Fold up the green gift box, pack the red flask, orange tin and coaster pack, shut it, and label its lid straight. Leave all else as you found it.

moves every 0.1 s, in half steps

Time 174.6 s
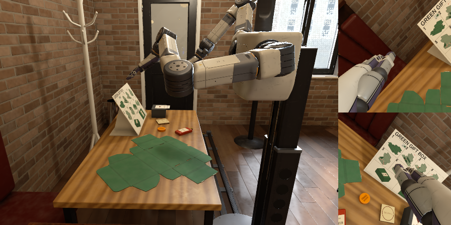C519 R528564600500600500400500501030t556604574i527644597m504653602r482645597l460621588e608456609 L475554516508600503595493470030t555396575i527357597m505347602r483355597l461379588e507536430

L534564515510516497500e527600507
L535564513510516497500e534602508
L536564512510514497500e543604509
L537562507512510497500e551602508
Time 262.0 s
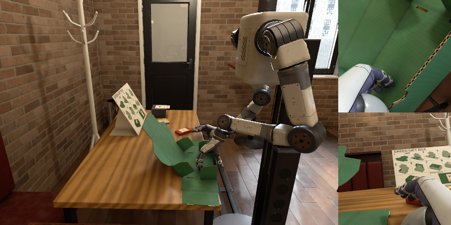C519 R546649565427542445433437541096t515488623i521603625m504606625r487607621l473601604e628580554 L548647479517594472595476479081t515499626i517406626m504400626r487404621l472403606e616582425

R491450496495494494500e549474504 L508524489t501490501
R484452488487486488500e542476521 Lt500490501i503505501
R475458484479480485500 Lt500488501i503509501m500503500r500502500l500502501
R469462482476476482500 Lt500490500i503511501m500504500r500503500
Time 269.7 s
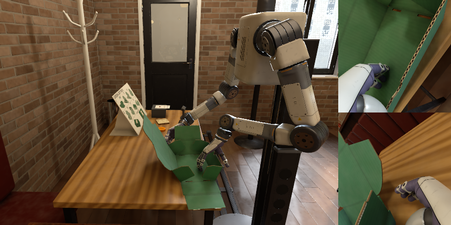C519 R509637533514519403402516489096t514488621i521606624m504606625r487606621l472604602e590580590 L552647478519593470594474480096t515513623i523377616m503385622r488394622l471396602e619581425

R525490541505526521500t499503501 L512512491t500499500i499515508m501502502
R535490536508524523500t504501501 L512512491i498514506m502504503
R542490534511520526500t501499501e580492489 L512512491i499512505m502507504
R546490532513520527500e576490484 L513512492i499512505m501509504
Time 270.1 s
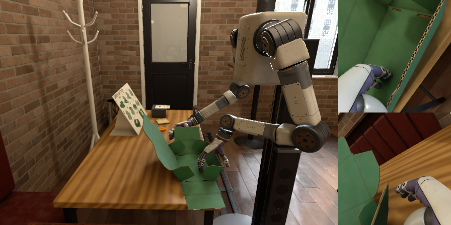C519 R515635541494526404400498506096t516488623i521606624m504606625r487606621l472604602e607579589 L553646478519593470594474480096t515512623i521390622m504383623r488394622l471396602e619581424

R546488532513518527500t501499500 L516512492i500511504m501511504
R547490530511518526500t499500500 L518512493i501509503m501514504
R541490525509516522500 L518506493m501515504
R524496515505510514500 L518496493i501507502m501514503
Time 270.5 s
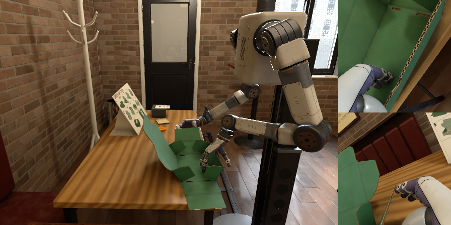C519 R524633548477531408403480517096t515488623i521606624m504606625r487606621l472604602e621577583 L555646477520593470594473480096t515512623i520395624m504395626r488394622l471396602e620580424

L512488497i501506502m501510502
L499490504499504494500i501502501m500500499
L493494510500508497500i500496499m499495498
L492498511498508499500i500495498m499494498
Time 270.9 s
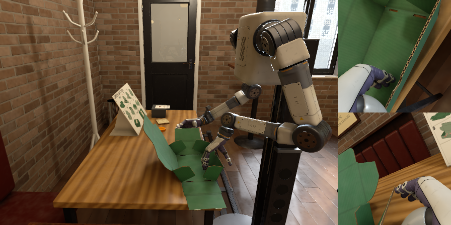C519 R524633548477530408404479518096t515488623i521606624m504606625r487606621l472604602e622577582 L555644478522592468593470477096t515512623i521398625m504397626r488394622l471396602e620580424

L493498510500508500500m499496499
R501500498 L493498510500508500500i500497499
L493500510500508500500m500499500
L492500511500508500500
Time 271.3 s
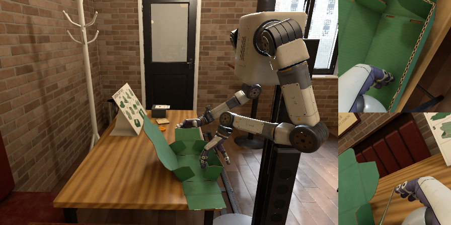C519 R524633548477530408404479518096t515488623i521606624m504606625r487606621l472604602e622577582 L554644480520592467591470472096t515512623i521395624m504394625r488394622l471396602e618581424

L493500510500508500500
hold
hold
hold
L500500500
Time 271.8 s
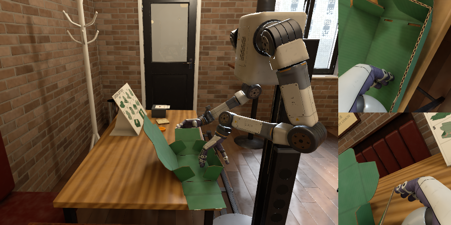C519 R524633548477530408404479518096t515488623i521606624m504606625r487606621l472604602e622577582 L553644481519592466590470469096t515512623i521394624m504394625r488394622l471396602e617582424

hold
R503500500
R504498501
hold
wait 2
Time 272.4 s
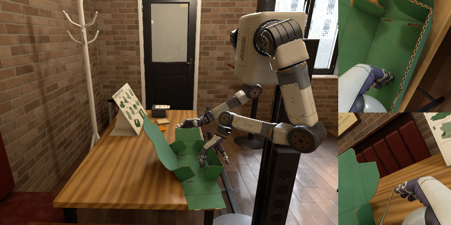C519 R524633548477530408404479518096t515488623i521606624m504606625r487606621l472604602e623577582 L553644481519592466590470469096t515512623i521394624m504394625r488394622l471396602e617582425

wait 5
R500502500 L498500499
R499506504 L488500499501494498500
R498508509 L478502499501488498500
L473502500500486500500e479510512
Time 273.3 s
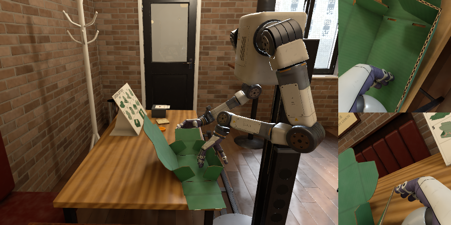C519 R524634548477530408404479518096t515488623i521606624m504606625r487606621l472604602e622577582 L551644481521592468591470473096t515512623i521394624m504394625r488394622l471396602e616582426

R499504504 L473504500500488500500e474510505
R500502500 L483510500500492500500e480506503
R497500498500498500500 L494518501e490502503
R479498492500492500500 L500524500
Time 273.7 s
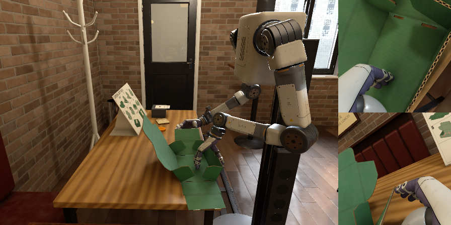C519 R524634549477530407404479517096t515488623i521606624m504606625r487606621l472604602e621577582 L547646481523592469593470479096t515513622i521395624m504394625r488394622l471396602e612583427

R458500486501486498500 L500526497500502500500
R445500480498484496500 L497526490497514498500
R443504476497484490500 L496524482496528495500i503497499
R445506470495482484500 L495524476496534492500i504495499
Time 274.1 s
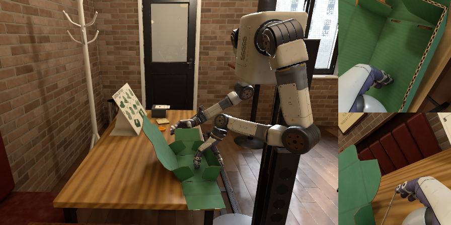C519 R515634545488529405402482507096t515488623i521606624m504606625r487606621l472604602e610580585 L546647481516593468592474469096t515513622i517398625m504395625r488394622l471396602e611583423

R451506466493484480500 L495522476496536492500i504494498
R452506464492484477500e433502520 L492522477494536491500t500499500i505493498m501497500
R453508463493484475500e428500516 L492522477493536490500i505493498m500499500
R452508464493484475500 L491522478493536490500t499498500i506492498
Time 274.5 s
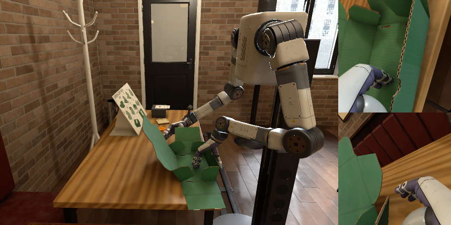C519 R507635537504525403400498495096t515488623i521606624m504606625r487606621l472604602e595580589 L545647477506594465581475447096t516512623i517397625m504394625r488394622l471396602e607581414

R453510463493484475500 L490522480493534490500t499497501m500499500
R460510460495480476500 L494522485493522490500t499496501i507492497
R471510459497476478500 Li508492497
R478510459498474479500 Li508491497m500497500
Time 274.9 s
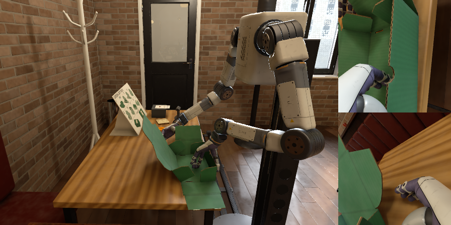C519 R500637529522518404403514480096t515487623i521606624m504606625r487606621l472604602e578580587 L543647476500593464571475435096t516508623i518397625m504395625r488394622l471396602e603580408

R482510457500474480500 Li509491497
R488510452499474484500 Li509490496
R494508451500476490500 Li510491497
R497504468502486494500 L501522496i510491496m500498500
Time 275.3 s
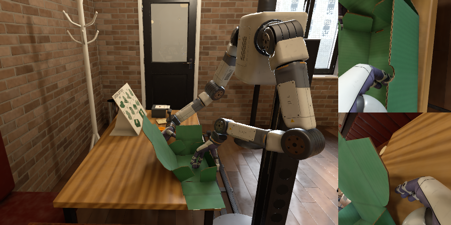C519 R499638519542514410411525462096t515487623i521606624m504606625r487606621l472604602e564579581 L543647475500594465572475435096t516507624i519396624m504394625r488394622l471396602e603580408

R498502489 Li511491496
R497502500500500500500t501502501
Li510493498m500501500
R496502499t500502500 Li511494498
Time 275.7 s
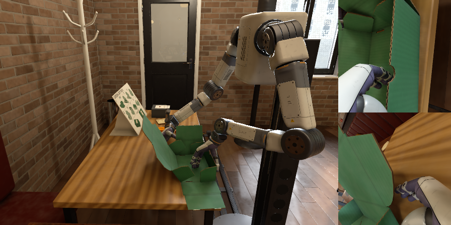C519 R499638518544514411412526460096t515487623i521606624m504606625r487606621l472604602e563579580 L543647475500594465572475435096t516507624i520395624m504392625r488394622l471396602e603580408

hold
Rt500503501 Li511491496m500501500
R496504499 Li510493497
Li510494498
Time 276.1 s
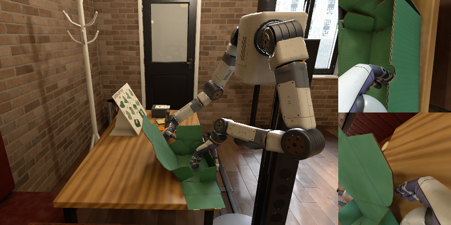C519 R499638518544514411412526460096t515488623i521606624m504606625r487606621l472604602e563579580 L542647475500594465572476435096t516507624i521395624m504393625r488394622l471396602e603580408

R494504498 Li510496499
Li510498500
Li509500501
Li509501501
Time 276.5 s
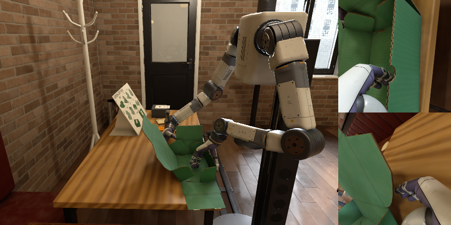C519 R499638517544514411412526460096t515487623i521606624m504606625r487606621l472604602e563579579 L542646475500594465572476435096t516508624i521397625m504394625r488394622l471396602e603580408

Li509499499
Li509499499
Li509498499
hold
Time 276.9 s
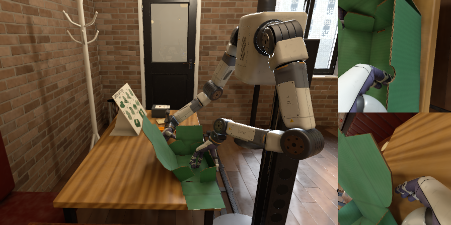C519 R499638518544514411412526460096t515488623i521606624m504606625r487606621l472604602e563579579 L542647475500594465572475435096t516508623i521398625m504394625r488394622l471396602e603580408

Li509496498
Li509495498
Li509494498
hold
R497502500 Li509493497
hold
Li509493497
hold
Li509492497
hold
Li509491497
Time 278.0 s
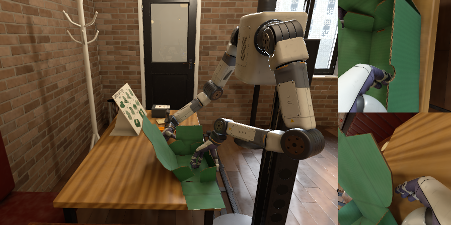C519 R499638518544514411412526460096t515488623i521606624m504606625r487606621l472604602e563579579 L542647475500594465572475435096t516507624i521396625m504394625r488394622l471396602e603580408

Rt501503500
hold
Li509491497
Rt501503501
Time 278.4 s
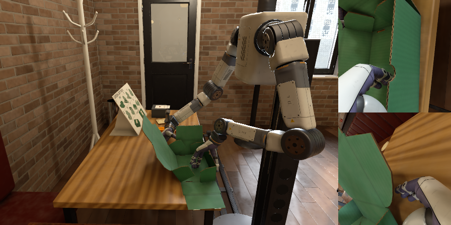C519 R499638518544514411412526460096t515489623i521606624m504606625r487606621l472604602e563579579 L542646475500594465572476435096t516507624i521395625m504394625r488394622l471396602e603580408

Rt501503501
Rt501504501 Li509491496
hold
hold
R504502501500500500500t501506501i500498501m500498500r500498500l500499501
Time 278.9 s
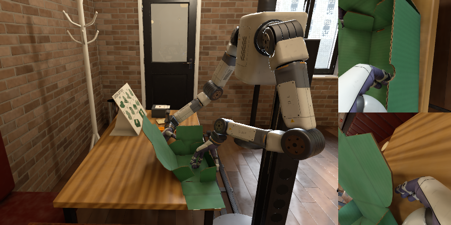C519 R499638518544514411412526460096t515491623i521606624m504606625r487606621l472604602e563579579 L543647475500594465572475435096t516507624i521395625m504394625r488394622l471396602e603580408

R512502501500498503500t500505502i500495501m500495500r500495500l500497502 Li509490496
R514502501499498504500t500503502
R514502501499498504500t499502501i500496500m500495500r500495500l500497501
R516502499499498504500t500501500i500501499l500497501
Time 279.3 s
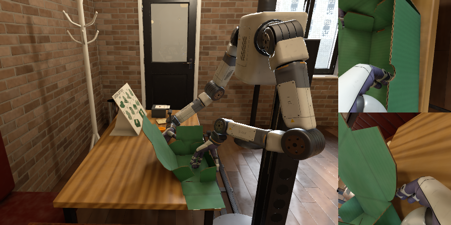C519 R502638518545515412412523459088t515495625i521597627m504601625r487601621l472601604e566579581 L543646475500594465572475435096t516507624i521395624m504394625r488394622l471396602e603580408

R516500499499498504500t500502499m500495500r500495500
R517500500498498509500i500504498r500497500l500498502 Li509490495
R520502503498500513500t500503499i500498498m500495500r500495500l500496502
R522502504495500516500t500502500i500506498m500499500r500497500e526504509 Li509489495
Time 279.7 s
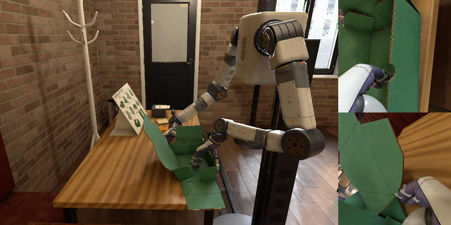C519 R506638518545517412411517458083t515498624i521596627m504596625r487596621l472597606e570580582 L543647475500594465572475435096t516507624i521395624m504394625r488394622l471396602e603580408

R523502502494500518500t500507501i500503499m500498500 Lt500501500
R522500504496500519500t501507501i500502500
R523500502496500519500t501510501i500494501m500495500r500497500l500497502
R523500502494498518500t501509500i500493501 Lt500499500
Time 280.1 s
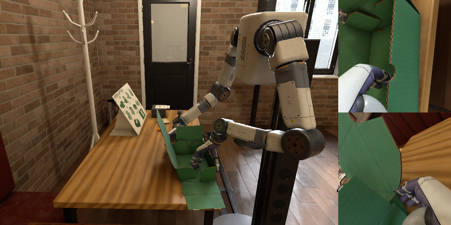C519 R511638519542521412410503457075t515506625i521599626m504594625r487594621l472595607e576581583 L543647475501594465572475435096t516509623i521395624m504394625r488394622l471396602e603580408

R522500501495498516500t500508500i500493501m500495500r500497500 Lt500499500
R513502502t500508499i500493500m500494500r500496500l501497501 Li509489495
Rt500507499i500493500m500493500r500495500l501496501
Rt501507499i500493500m500493500r500494500l500495501
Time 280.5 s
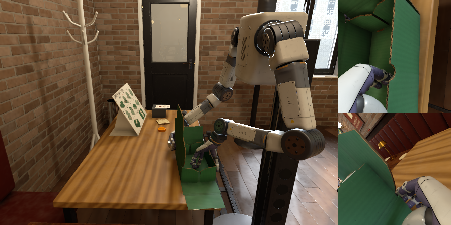C519 R515638519541522412410495456061t515514625i521592626m504590625r487589621l473590609e578582583 L543647475501594465572475435096t516508623i521395624m504394625r488394622l471396602e603580408

R498502499i500493500m500492500r500495500l500495500 Li509488495
R499500494t501503500i500495500r500496500l500496500
R500500490t501500500i500497500m500494500r500499500
R501500486t501498500i500499500r500499500
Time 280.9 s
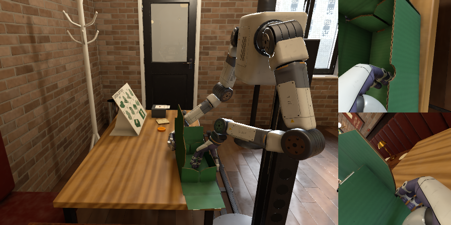C519 R514638518541523412410495457058t514515624i520589626m504587625r487585621l473585609e579582583 L543646475500594465572475435096t516508623i521395624m504394625r488394622l471396602e603580408

R503498482t501498500m500496500
R504498478t501497500i501500500m500497500 Lt499500500
R505498479i501501500
R504500485t502497500
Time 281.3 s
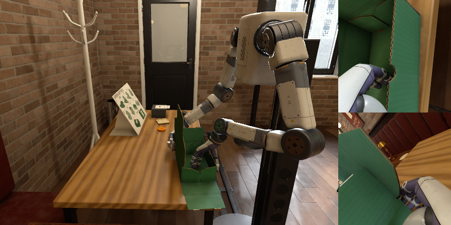C519 R514637516541523412410495457061t513512624i521590626m503586625r487584621l473584609e579582583 L543646475500594465572475435096t516508623i521395624m504394625r488394622l471396602e603580408

R505502486498500499500m501498500 Li510488494
Li510487494
hold
Li509493498
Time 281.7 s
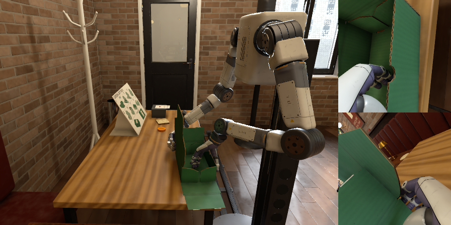C519 R514637516541522412410495457063t512510624i521590626m504586625r487584621l473584609e579582582 L543647476500594465572476435096t515508623i522391622m504394625r488394622l471396602e603580408

Li507497499
Rt503499501 Li506500500
Li505502500
Li504504501
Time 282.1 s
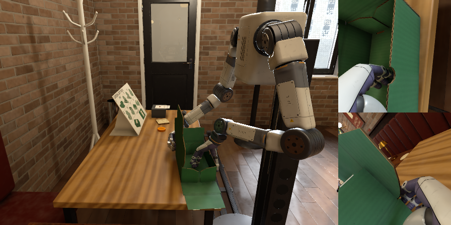C519 R514637516541522412410495456064t513509624i521590626m504586625r487584621l473584609e579582582 L543647476500594466571476434096t515508623i524389622m504394625r488394622l471396602e603580408

Li503507503
R506502492500508500500 L504522491i502511505
R507504498501524496500t502501500 Li502514505
R509506502500534493500 Li502513504
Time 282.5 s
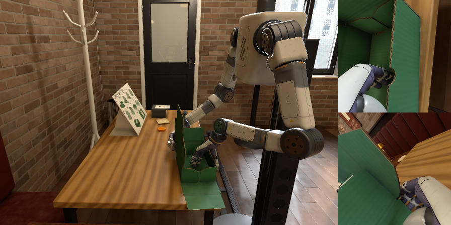C519 R514637516536522409407496463065t513508624i521590626m504586625r487584621l473584609e583582583 L542647476500594466571476434096t516508623i523391623m504394625r488394622l471396602e603580408

R509506502500538493500 Li501513504
R507504500502540494500e576502494
R506504502502542494500 Li502513503
R505504504502540494500 Li502512503
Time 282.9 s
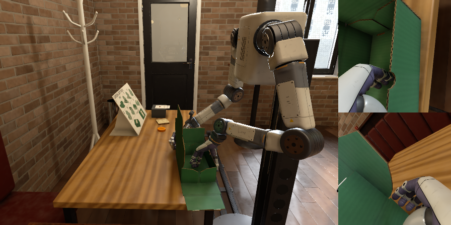C519 R515638518512523403401500488065t513508624i521590626m504585625r487584621l473584609e598583583 L542647476500594466571476434096t516508623i521394624m504394625r488394622l471396602e603580408

R504504501502540494500t502498501i500501500m500503500r500504500l500506500 Li502513503
R504500498504536501500 Li502513503
R506494495506526515500t502500500i500499500 Li503514504
R506492495511518526500t502503500i500497500m500498500r500498500l500498500 Li504513503
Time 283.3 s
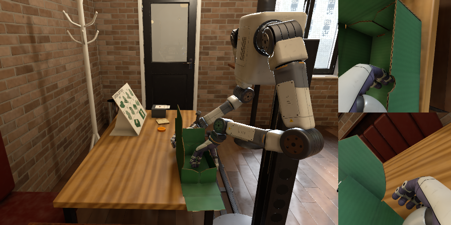C519 R515637520489526404401497511068t513506625i521591626m504588625r487588621l473590609e610583576 L542647477500594466571476434096t516508623i520397625m504394625r488394622l471396602e603580408

R508490493513514530500l500498500 Li504512503
R509490492513512532500t501504500i500497500m500496500r500496500l500497500
R507490490515512534500i500497500l499500499
R507490490515512534500t501503500m500497500r500497500l499502499e520500445
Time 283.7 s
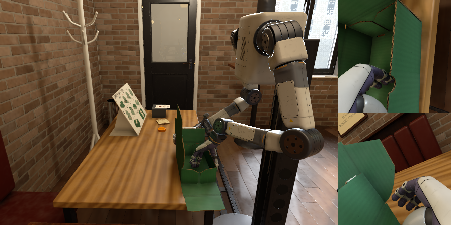C519 R517635521475531408405474517060t514510624i521587626m504584625r487584621l474583611e617583566 L542646477500594465571476434096t516508623i520398625m504394625r488394622l471396602e603580408

R506490489514510535500i500497500l499503498e511500451
R506492489514508535500i500497500l499508498 Li505511502
R504490488514504535500i502497500
R506486489513502537500t500502500i503501500m500499500r500499500
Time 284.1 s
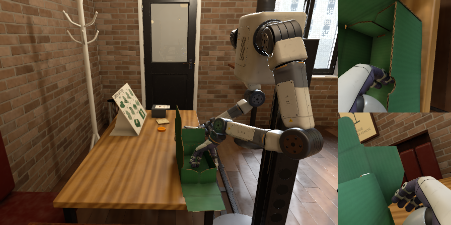C519 R518633520463533413415450517056t513512624i520583626m504582625r487582621l473588610e619583558 L542646477500594466571476434096t516508623i520399625m504394625r488394622l471396602e602580408

R504492491514502535500t502510500i501497500m500497500 Li505511503
R503494490514502535500t503514499i500495499m500495499r500499500 Li505510503
R502494491514502535500t503515498i500493499m500495499r500499500 Li505511503
R502494491515498534500t501494500i500499500m500501500l500492500 Li505510502
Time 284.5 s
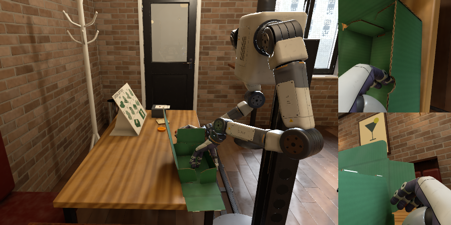C519 R519632519454531417431429512039t515524623i521578625m504578625r487581621l472590609e617584553 L542646476500594465572476435096t516508623i521399626m504394625r488394622l471396602e602580408

R503496492517490530500t501488501r500499500
R502498491519484529500t501485501l500495500 Li505509502
R503500490518482526500t502488501l500499500
R503498490518482526500m500499500r500499500
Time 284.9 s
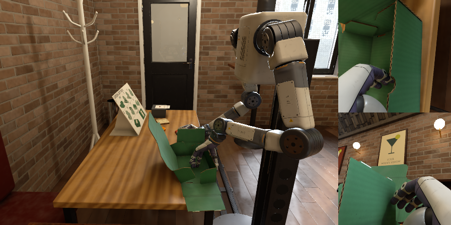C519 R520631518454532417448415496052t514513624i521579626m504580625r487581621l472583609e612585555 L542646476500594465572476435096t516508623i521399626m504394625r488394622l471396602e602580408

R503498490518482526500m500499500
R502498491517480525500t502499500i500499500e475506531
R502500491517476520500t501509500i500496500m500499500
R499500492518474516500t501516498i500493499m500498499
